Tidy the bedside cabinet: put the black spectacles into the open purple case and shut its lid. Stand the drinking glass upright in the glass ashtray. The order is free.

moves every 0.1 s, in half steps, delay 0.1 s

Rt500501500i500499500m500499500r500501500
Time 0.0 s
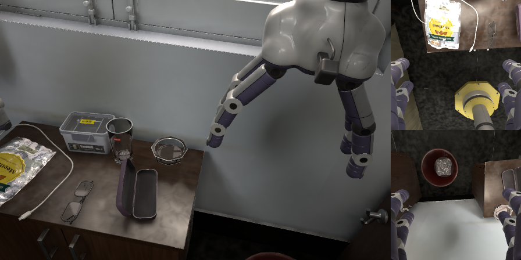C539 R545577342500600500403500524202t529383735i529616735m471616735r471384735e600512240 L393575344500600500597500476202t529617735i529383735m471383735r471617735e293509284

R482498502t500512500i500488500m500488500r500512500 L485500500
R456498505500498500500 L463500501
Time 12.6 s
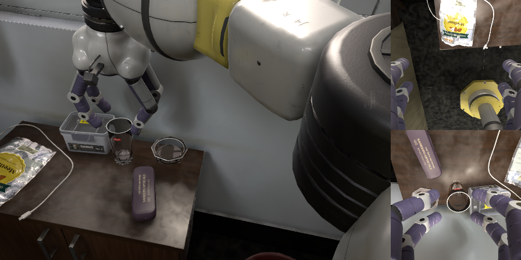C539 R460603392500599514401498515070t529452734i529548735m471548735r471452735e531526286 L376575345500600500597500476202t529617735i529383735m471383735r471617735e280511280

hold
R502502501504500499500
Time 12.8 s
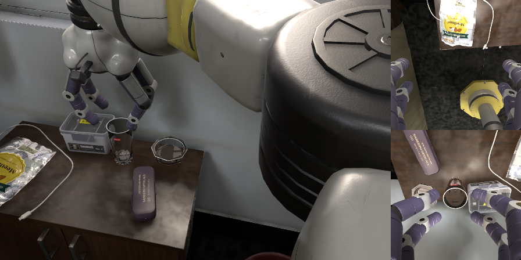C539 R459603393503599516401500517070t529452734i529548735m471548735r471452735e529526287 L376575345500600500597500476202t529617735i529383735m471383735r471617735e279511280

hold
hold
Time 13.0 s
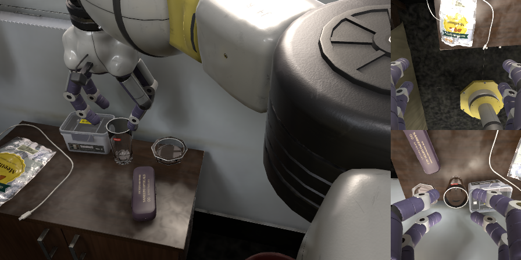C539 R459603393503599516401500516070t529452734i529548735m471548735r471452735e529525287 L376575345500600500597500476202t529617735i529383735m471383735r471617735e279511280

R500528500
R500554502
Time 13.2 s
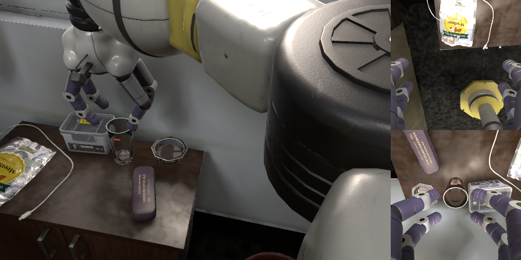C539 R459604393503599517401500516070t529452734i529548735m471548735r471452735e530526287 L376574345500600500597500476202t529617735i529383735m471383735r471617735e279511280

R500572502
R500560500
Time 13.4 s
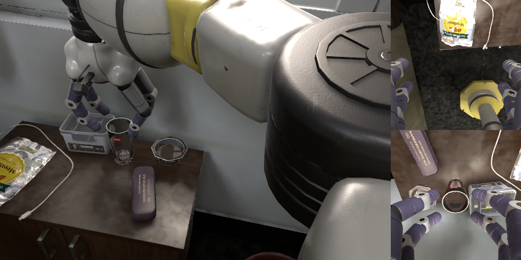C539 R459612393503599516401500516070t529452734i529548735m471548735r471452735e530530287 L376575345500600500597500476202t529617735i529383735m471383735r471617735e279511280

R498534499
hold
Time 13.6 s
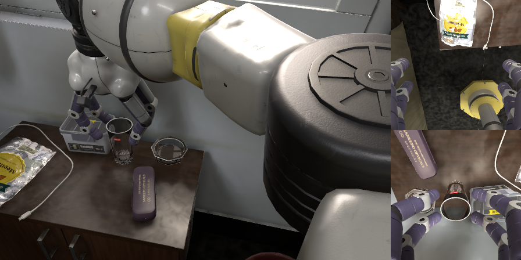C539 R459616393503599517401500516070t529452734i529548735m471548735r471452735e531532288 L376575345500600500597500476202t529617735i529383735m471383735r471617735e279511280

hold
hold
Rt500505500i500494500m500494500r500506500
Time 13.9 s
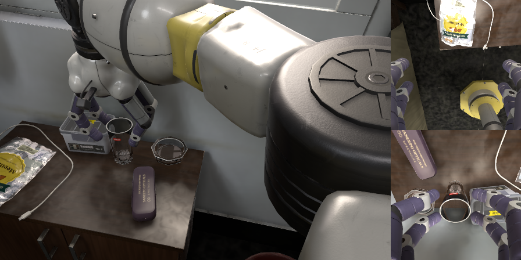C539 R459616393503599517401500516070t529452734i529548735m471548735r471452735e531532288 L376575345500600500597500476202t529617735i529383735m471383735r471617735e279511280

Rt500512500i500488500m500488500r500512500
Ri500488500m500488500r500512500
